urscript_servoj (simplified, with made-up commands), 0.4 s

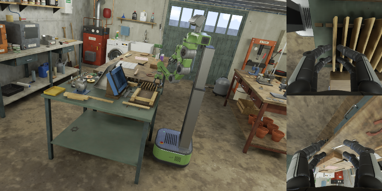R joints 75 -21 72 79 141 134 20, 240 -621 254, 27 -33 -91, 77 64 0, 48, tips 18 -32 147, 18 32 146, -18 32 146, -18 -32 146. L joints -52 5 21 80 130 135 2, 344 -141 53, 0 -1 -100, 100 0 0, 12, tips 18 14 146, 18 -14 147, -18 -14 147, -18 15 147. Torso joints 767. Base. Camera 148 2055 833, 14 -91 -39, -97 -21 14
right: servoj([1.3096, -0.3712, 1.2552, 1.3720, 2.4591, 2.3421, 0.3519])
right: rq_move(157)
right: set_thumb([0.018, -0.032, 0.147])
right: set_index([0.018, 0.032, 0.146])
right: set_middle([-0.018, 0.032, 0.146])
right: set_ring([-0.018, -0.032, 0.146])
left: servoj([-0.9064, 0.0938, 0.3694, 1.4018, 2.2633, 2.3577, 0.0300])
left: rq_move(231)
left: set_thumb([0.018, 0.014, 0.146])
left: set_index([0.018, -0.014, 0.147])
left: set_middle([-0.018, -0.014, 0.147])
left: set_ring([-0.018, 0.015, 0.147])
set_torso([0.767])
set_base([0.000, 0.000, 0.0000])

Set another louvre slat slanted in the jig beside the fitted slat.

left: servoj([-0.9109, 0.1144, 0.3257, 1.3736, 2.3056, 2.2905, 0.0709])
left: rq_move(230)
left: set_ring([-0.018, 0.015, 0.146])
set_base([0.000, 0.000, 0.0002])
